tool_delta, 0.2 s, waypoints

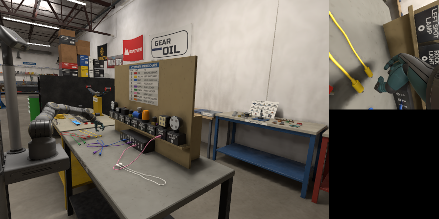R -563 451 1524, 32 91 -25, 62 0 79, 14, tips 14 21 90, 14 58 92, 6 37 62. Base. Camera 1383, 1 15 99, 100 -4 0

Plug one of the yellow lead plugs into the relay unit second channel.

R501500501500500501499t500500500i500500500m500500500 B500500500
